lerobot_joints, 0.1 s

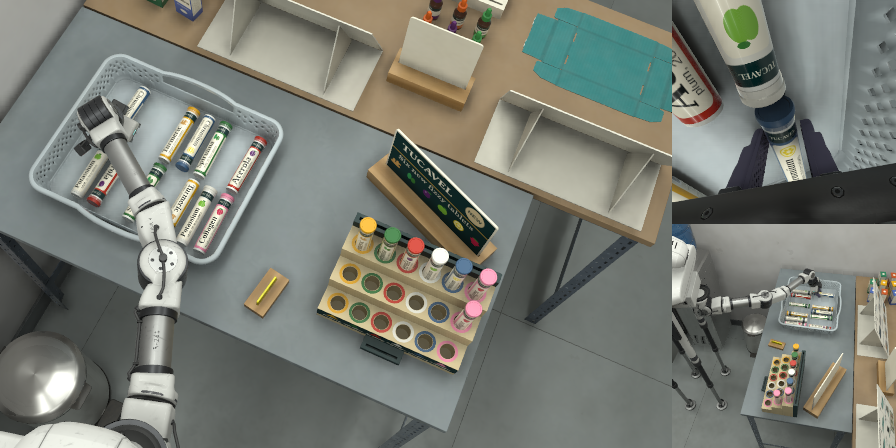R joints -4 84 -83 39 -112 69 -120, 973 300 882, 41 9 -91, 22 96 19, 35. Torso joints 645. Base. Camera 193 -250 2494, 37 1 -93, 20 -98 7
{"j1.pos": -4.3, "j2.pos": 84.1, "j3.pos": -83.1, "j4.pos": 38.8, "j5.pos": -112.2, "j6.pos": 68.9, "j7.pos": -119.5, "grip.pos": 32, "t1.pos": 645.5, "forward.pos": 0.0, "left.pos": 0.0, "turn_left.pos": 0.0}

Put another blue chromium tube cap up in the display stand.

{"j1.pos": -4.2, "j2.pos": 84.1, "j3.pos": -83.0, "j4.pos": 38.9, "j5.pos": -112.2, "j6.pos": 68.8, "j7.pos": -119.8, "grip.pos": 0, "t1.pos": 645.4, "forward.pos": 0.2, "left.pos": 0.0, "turn_left.pos": 0.0}
